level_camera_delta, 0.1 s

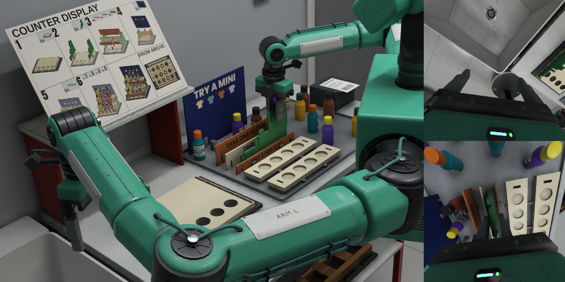R 127 825 1712, -1 100 0, 72 0 -69, 23. L -283 679 980, 0 100 0, 32 0 95, 110. Base. Camera 939, -4 46 89, 100 8 0

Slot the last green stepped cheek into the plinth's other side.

R500502500 L500500500 B500500500
